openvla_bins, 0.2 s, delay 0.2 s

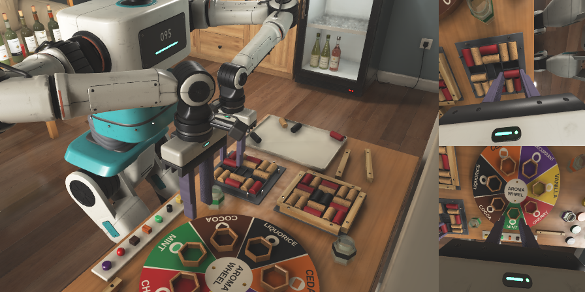R -41 116 737, 1 84 55, -59 44 -67, 40. L 36 37 1092, 1 84 55, -86 -28 44, 44. Base. Camera 668, -1 -84 -55

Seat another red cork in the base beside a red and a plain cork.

128 128 128 128 128 128 79 128 132 130 128 128 128 74 128 128 128
